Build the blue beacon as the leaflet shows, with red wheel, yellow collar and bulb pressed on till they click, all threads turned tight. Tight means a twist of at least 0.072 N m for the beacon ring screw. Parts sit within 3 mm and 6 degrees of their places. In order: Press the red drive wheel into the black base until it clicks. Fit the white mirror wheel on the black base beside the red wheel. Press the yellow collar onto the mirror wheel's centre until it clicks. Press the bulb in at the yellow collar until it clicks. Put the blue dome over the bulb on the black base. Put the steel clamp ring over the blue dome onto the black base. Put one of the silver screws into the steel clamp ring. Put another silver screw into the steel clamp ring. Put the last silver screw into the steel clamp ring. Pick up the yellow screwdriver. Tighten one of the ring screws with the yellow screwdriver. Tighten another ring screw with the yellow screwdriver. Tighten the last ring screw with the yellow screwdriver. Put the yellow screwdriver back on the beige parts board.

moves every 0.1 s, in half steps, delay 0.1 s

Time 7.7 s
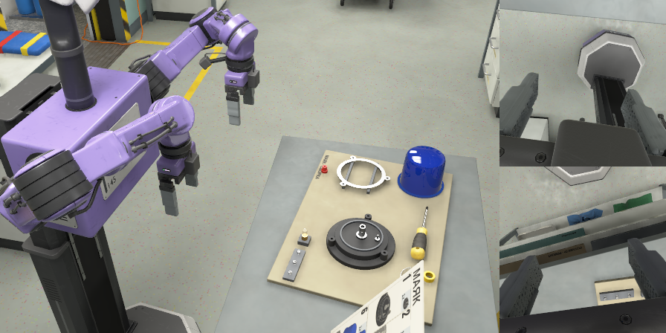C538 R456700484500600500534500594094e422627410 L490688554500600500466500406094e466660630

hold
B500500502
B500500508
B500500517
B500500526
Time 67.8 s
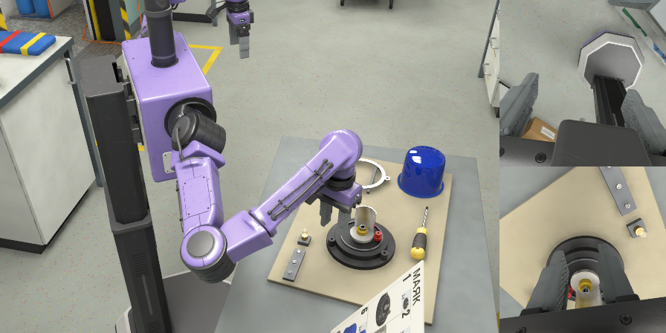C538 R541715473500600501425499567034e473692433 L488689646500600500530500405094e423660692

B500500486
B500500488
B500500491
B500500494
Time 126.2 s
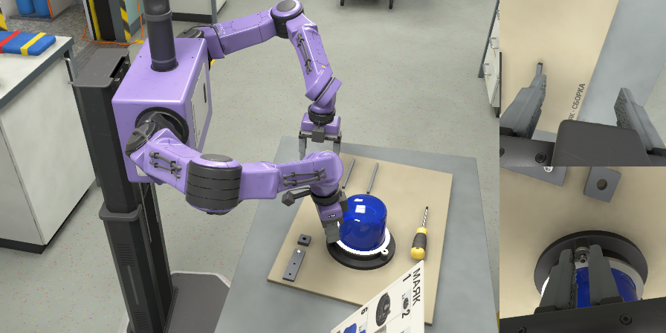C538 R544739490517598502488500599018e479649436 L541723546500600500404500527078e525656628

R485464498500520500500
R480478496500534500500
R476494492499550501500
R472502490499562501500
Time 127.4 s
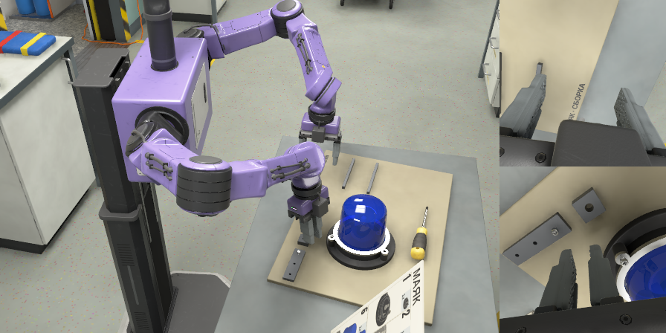C538 R531736486511598487575500566018e475648433 L541723546500600500404500527078e525656628

R465508491500576500500
R469508493500570500500
R473508494500558500500
R478512496500546500500
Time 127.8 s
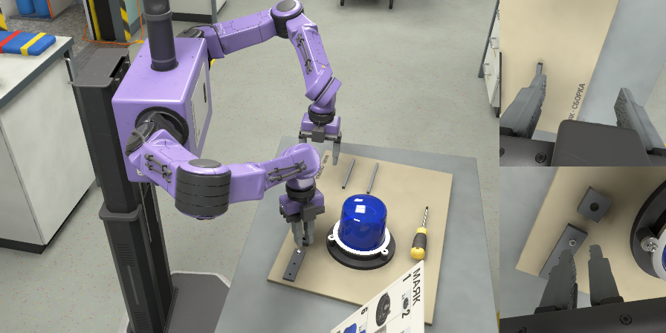C538 R525738484505599484596500529018e475649433 L541723546500600500404500527078e525656628

R485518498500530500500
R490524498
R496522498500508500500
hold
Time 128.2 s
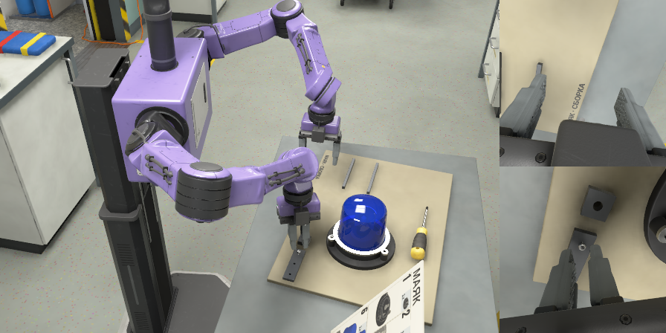C538 R523740484503599483599500513018e475651432 L541723546500600500404500527078e525656628

hold
hold
hold
R501510501
R501520501
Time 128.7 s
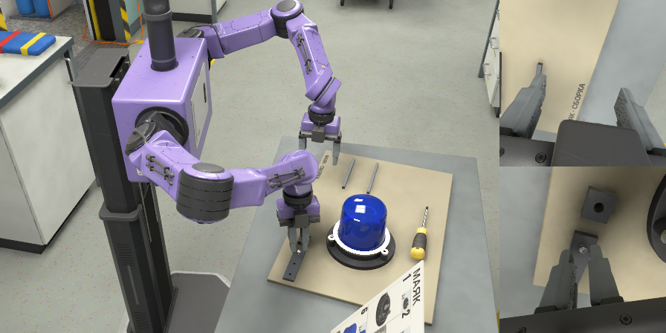C538 R523742484502599483599500512018e476652432 L541723546500600500404500527078e525656628

R501524501
R500522500
R500514500
hold
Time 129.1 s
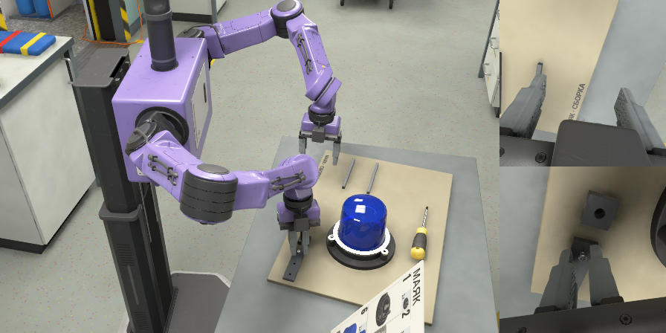C538 R523745484502599483599500512018e477653433 L541723546500600500404500527078e525656628

hold
hold
R500500500500500500482
hold
hold
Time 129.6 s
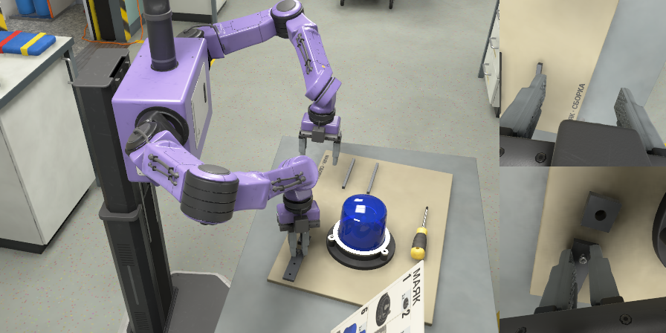C538 R523746484502599483599500512008e477653433 L541723546500600500404500527078e525656628

hold
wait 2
R500478500
R500454500
R500418500
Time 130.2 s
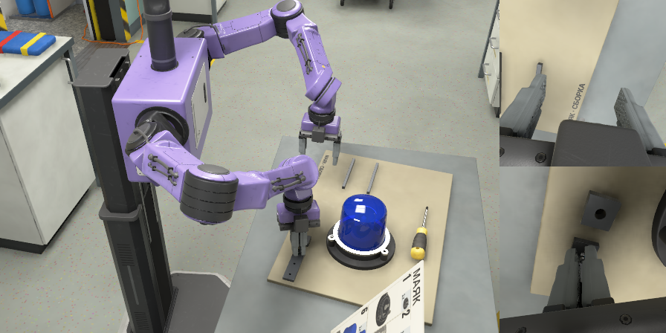C538 R523744484502599483599500512008e477653433 L541723546500600500404500527078e525656628

R500390500e461468492
R500370500e458464495
R501362501499504501500e462460499
R510370499499516501500
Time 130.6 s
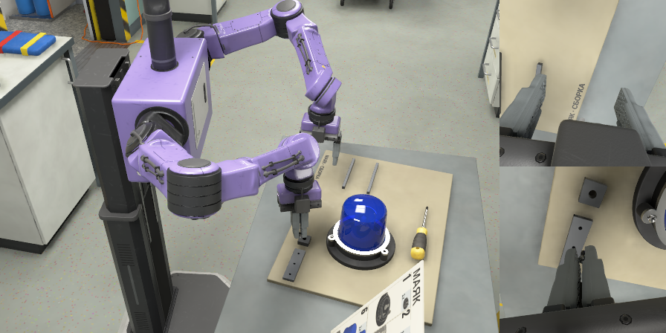C538 R523727484503599483599499512008e471648432 L541723546500600500404500527078e525656628

R517388498500530503500
R527424497500542503500
R533458495500552500500
R541484492500564500500
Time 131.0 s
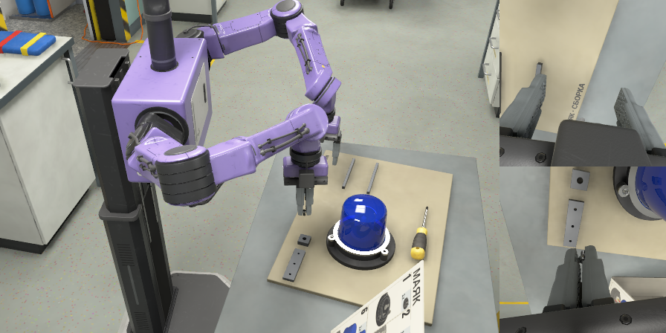C538 R526710483498598483600500492008e469641434 L541722546500600500404500527078e525656628

R547496493500574500500
R554500492500584500500
R560500492500592500500
R564500491499598499500
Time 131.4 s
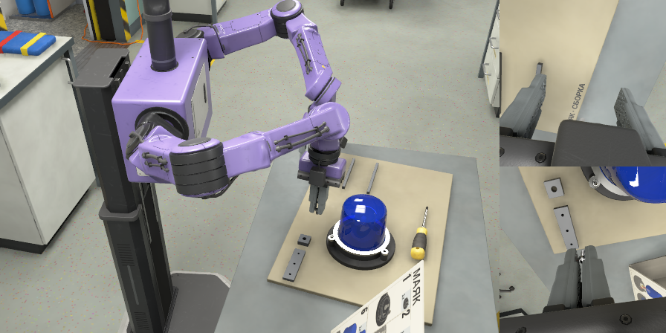C538 R533710482492598485590501456008e474641436 L541723546500600500404500527078e525656628

R567500491499600499500
R567500491499602499500
R568500492500602500500
R568500492500602500500
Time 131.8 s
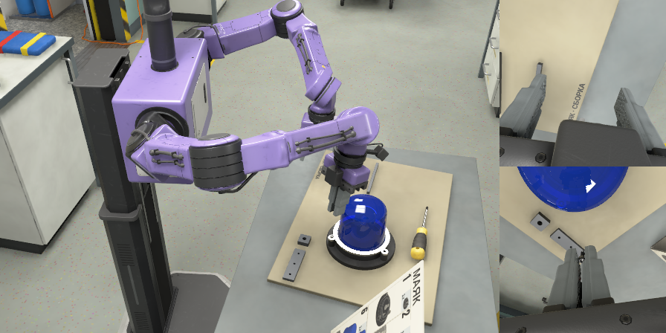C538 R545710480484598492547500412008e483642442 L541723546500600500404500527078e525656628

R568500492499602499500
R568500492500600497500
R568500492500600497500
R567500494501600499500
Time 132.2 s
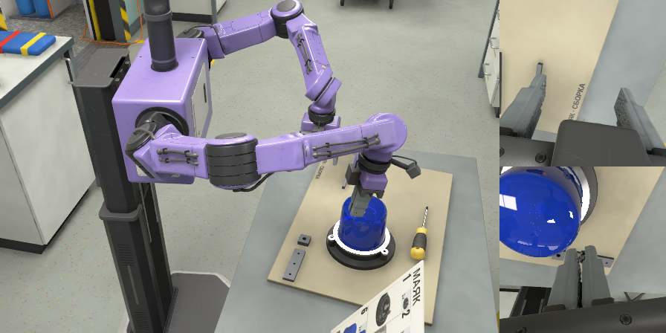C538 R555710479482598500500500400008e488644445 L541723546500600500404500527078e525656628

R567500494500598500500
R563500495500590500500
R557502495499580499500
R548506494499568499500
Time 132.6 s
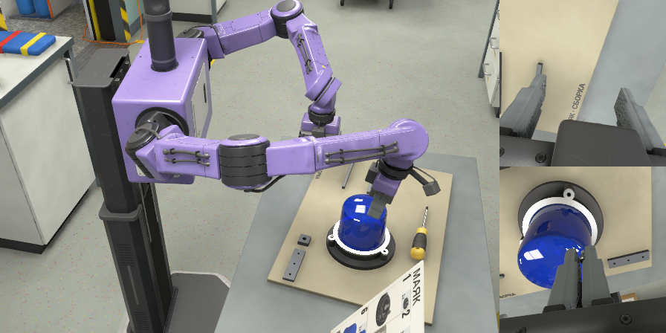C538 R565710478485598509449500414008e493647448 L541723546500600500404500527078e525656628

R541516495499558499500
R533550495500548500500
R526588496500536500500
R517610498500522500500
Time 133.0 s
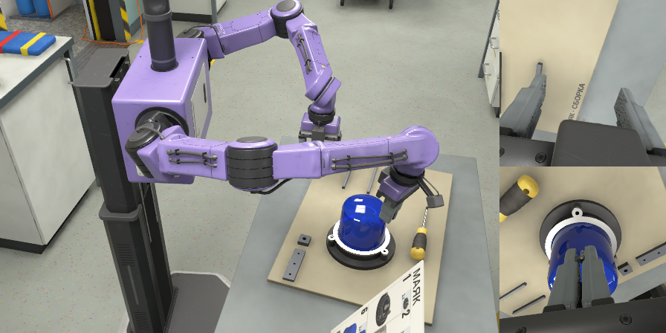C538 R572714477488598513425500434008e497650451 L541722546500600500404500527078e525656628

R510612499
R503590500
R499564501
R497536500
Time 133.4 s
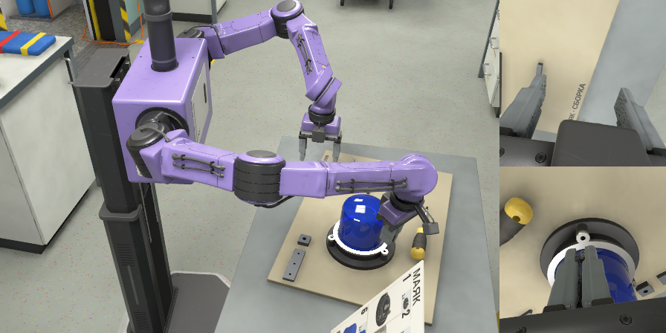C538 R574731477489598514420500440008e499659451 L541723546500600500404500527078e525656628

hold
hold
hold
hold
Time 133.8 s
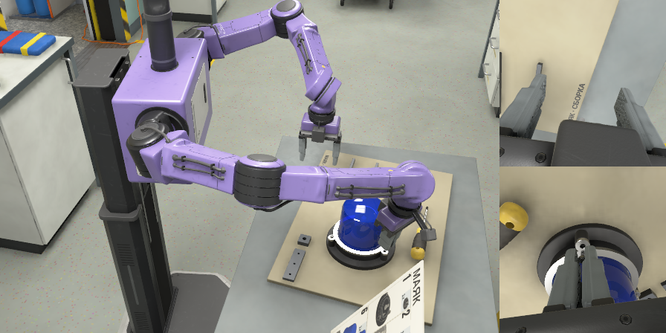C538 R573734477489598514420500439008e500661450 L541723546500600500404500527078e525656628

R500506500
R500512500
R499516501
R499514501
R499512501
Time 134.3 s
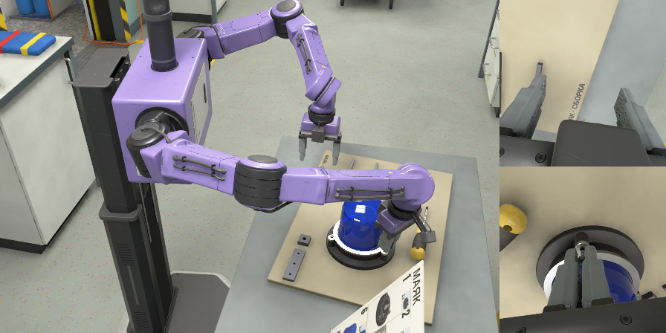C538 R573736477489598514420500439008e500662450 L541723546500600500404500527078e525656628

R500510500
hold
hold
hold
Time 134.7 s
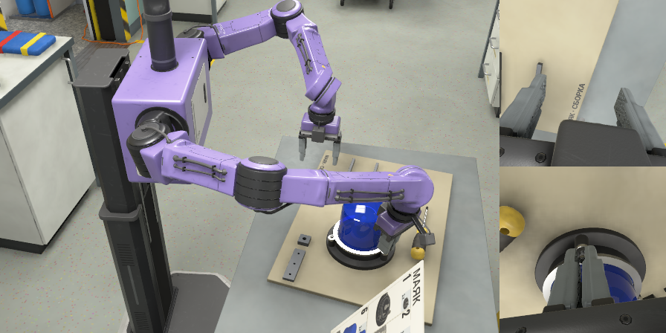C538 R573737477489598514420500439008e500662451 L541723546500600500404500527078e525656628

hold
R500502500
R500506500
R500508500
R500508500
hold
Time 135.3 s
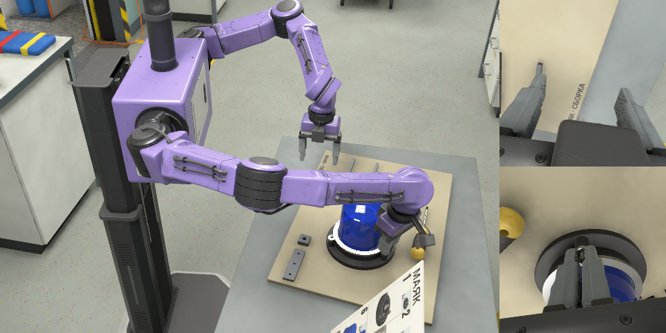C538 R573738477489598514420500439008e500663451 L541723546500600500404500527078e525656628

hold
hold
R500500500500502500510
hold
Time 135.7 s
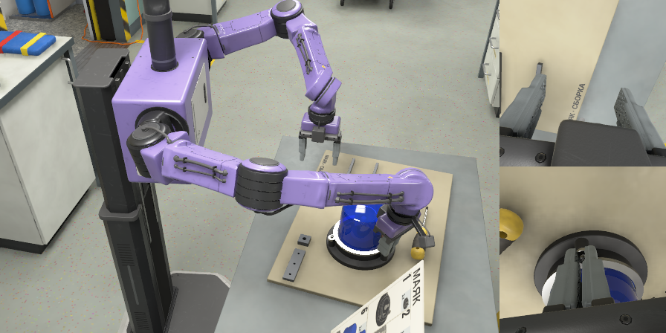C538 R573739477489598514420500439008e500663451 L541723546500600500404500527078e525656628

hold
hold
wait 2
R507480499
R517464495
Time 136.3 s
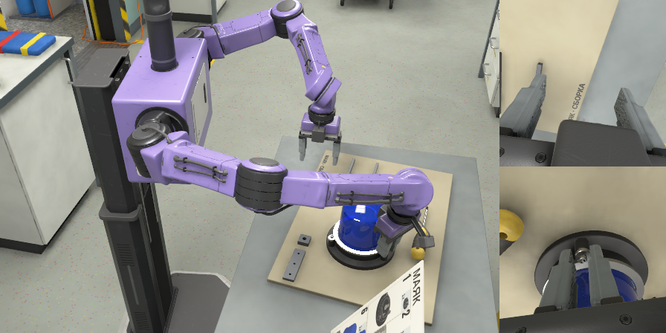C538 R573739477489598514420500440018e500663451 L541723546500600500404500527078e525656628

R546462494
R564474494
R567488497
R555496499
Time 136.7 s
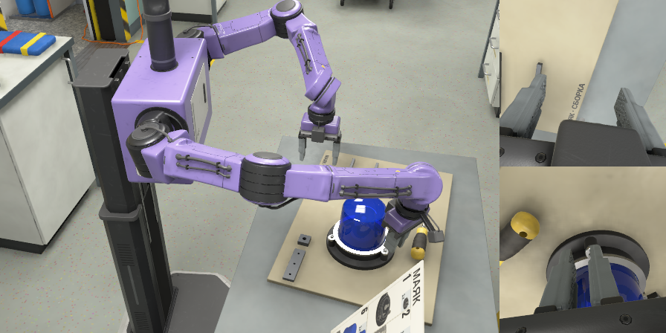C538 R579734476489598514420500440018e504663456 L541722546500600500404500527078e525656628

R533498500
hold
hold
hold
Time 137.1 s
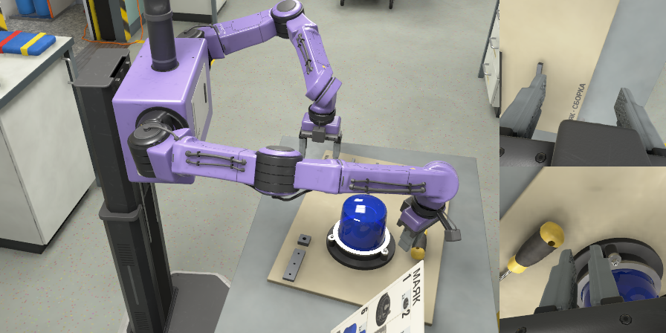C538 R586733476489598514420500440018e509666465 L541723546500600500404500527078e525656628

hold
hold
B500500505
B500500519
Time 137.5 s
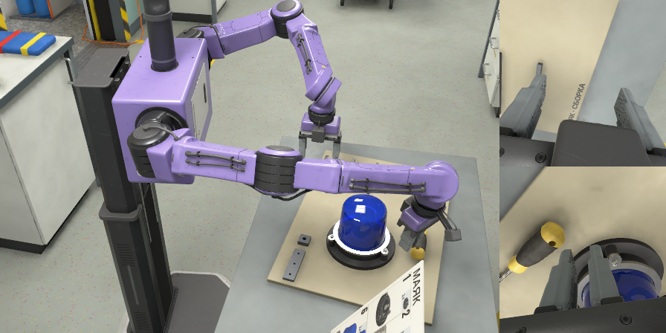C538 R586733476489598514420500440018e509666465 L541723546500600500404500527078e524656628

B500500538
R503500506 L501500504 B500500551
L501500507 B500500553
B500500544
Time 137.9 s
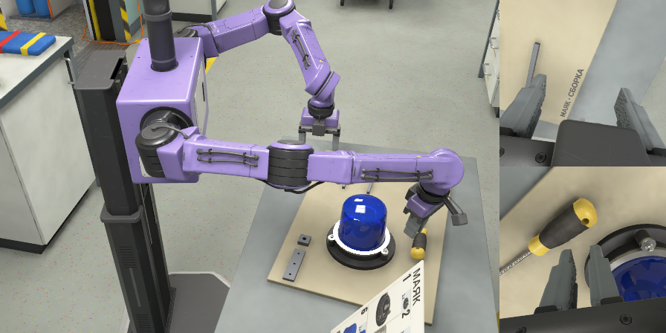C538 R593733490488598513426500433018e517666472 L541723556500600500402500518078e518656636

B500500526
R497500494
R498500491 L499500493
hold
